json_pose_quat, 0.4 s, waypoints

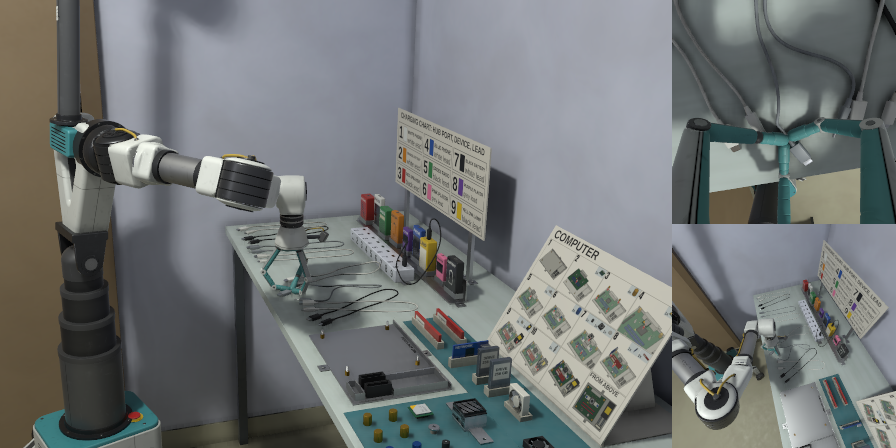R 422 -347 -22, 0 0 -100, -87 -49 0, 1, tips 0 0 166, 10 6 167, -8 5 166. Base. Camera -619 -1906 796, 57 76 -31, 80 -60 1
{"arm": {"position": [0.422, -0.347, -0.022], "rotation": [0.001, -0.862, 0.506, 0.001], "gripper": 0.001, "thumb": [0.000, 0.000, 0.166], "index": [0.010, 0.006, 0.167], "middle": [-0.008, 0.005, 0.166]}, "base": [0.000, 0.000, 0.000]}

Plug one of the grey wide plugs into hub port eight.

{"arm": {"position": [0.422, -0.346, -0.004], "gripper": 0.000, "thumb": [0.000, 0.001, 0.166], "index": [0.007, 0.004, 0.166], "middle": [-0.006, 0.003, 0.165]}}
